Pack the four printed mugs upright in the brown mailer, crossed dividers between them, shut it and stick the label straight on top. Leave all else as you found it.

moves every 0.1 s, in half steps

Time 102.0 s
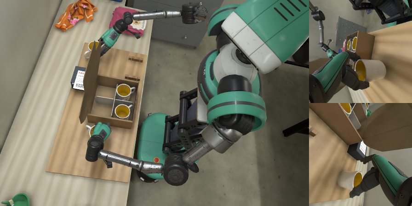C563 R478775468455587521460501408096t515487623i524606624m507606625r490540566l479539559e588713486 L485777340462587531436500423071t516496624i524409625m506410625r490460560l479461555e564721288

R437510529499504502500 L558412516502472499500
R454512520 L568412524502468501500r500499497l500500498
R470512512501502502500 L569418536501464502500
R485508506 L561432559500454500500
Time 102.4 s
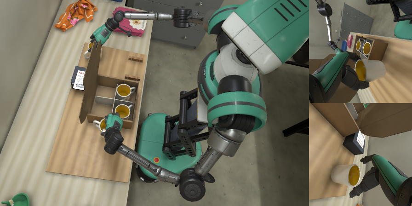C563 R468777472455587520459500409096t515487623i524606624m507606625r490540566l479539559e577714479 L498760344455587521456499410071t516496624i524409625m506410625r490459557l479461553e578719275

L542448582502444499500r500499499l500499499
L507468597504438499500
L473484604504434499500
L448490600502434501500r499499499l500499499e461566611
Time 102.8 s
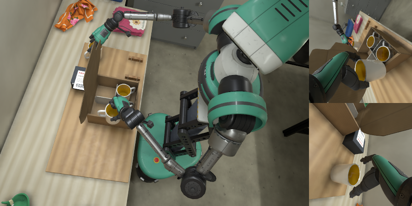C563 R467777472454587521458500409096t515487623i524606624m507606625r490540566l479539559e576714478 L500753362451587500499499400071t516496624i524409625m506410625r490458557l478460552e578725281

L437492591502436501500
L446494572502448501500
L463496549501460502500
L481498523500478500500
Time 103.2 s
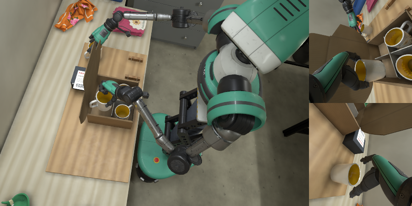C563 R467778473455587521458500409096t515487623i524606624m507606625r490540566l479539559e577714478 L489752377454587482537500407071t516496624i524409625m506410625r490457556l478459551e571734303

hold
L500500500
hold
L500502500
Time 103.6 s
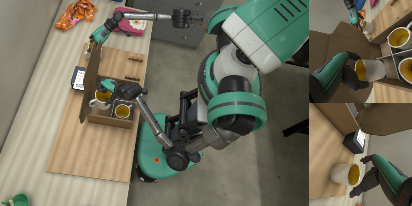C563 R467778472454587521458500409096t515487623i524606624m507606625r490540566l479539559e577714478 L488752377455587480540500408071t516496624i524409625m506410625r490457556l478459551e571734305

L502520501498498499500
L502544499497496497500
L502564499
L500572500
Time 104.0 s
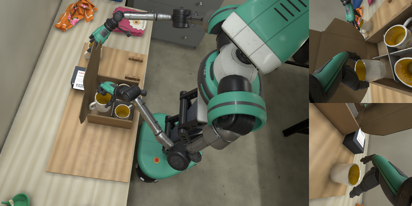C563 R467778473454587521458500409096t515487623i524606624m507606625r490540566l479539559e577714478 L488761377457588479542498409071t516496624i524409625m506410625r490457556l478459551e573735306

L500578500
L500578500
L502572499
L502564501
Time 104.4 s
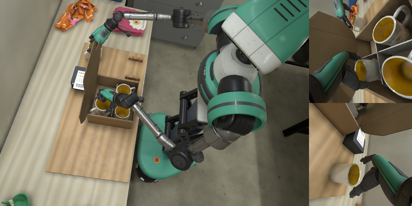C563 R467778472455587521458500409096t515487623i524606624m507606625r490540566l479539559e577714478 L488778377457588479542498409071t516496624i524409625m506410625r490457556l478459551e576737306

L502546501
L500526500
L499510498
L502502499
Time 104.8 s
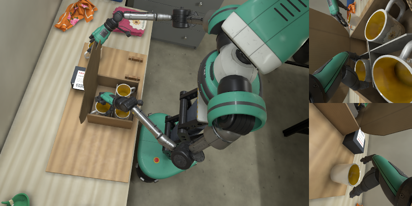C563 R467778473454587521458500409096t515487623i524606624m507606625r490540566l479539559e577714478 L488785377456587479542499409071t516496624i524409625m506410625r490457556l478459551e577738307

hold
hold
R501516502500502500500
R501532502
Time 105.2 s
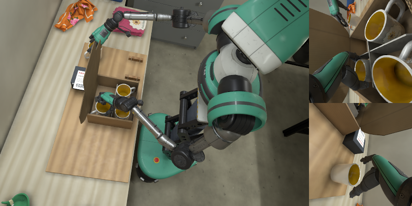C563 R467779473455587521458500409096t515487623i524606624m507606625r490540566l479539559e576714477 L488785378456587479542499409071t515496624i524409625m506410625r490457556l478459551e577738307

R500538500
R500530500
R500518500
hold
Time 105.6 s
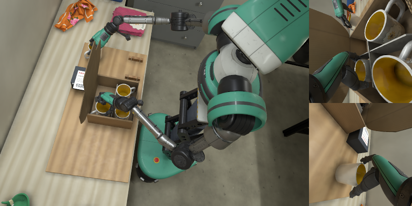C563 R467785473455587521458500409096t515487623i524606624m507606625r490540566l479539559e575716474 L488785377457587479542499409071t515495624i524409625m506410625r490457556l478459551e577738307

hold
hold
Rt500503501i500494501m500496500
Rt500505501i500492501m500494500
Rt500504501i500493500m500494500
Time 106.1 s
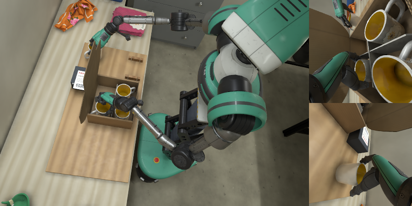C563 R467785473455587521458500409093t515491624i524599625m506601625r490540566l479539559e574716474 L488785377457587479542499409071t515495624i524409625m506410625r490457556l478459551e577738307

Rt500505500i500495500m500494500
Rt500506500i500494500m500494500
Rt500506500i500494500m500494500
Rt500506500i500494500m500494500
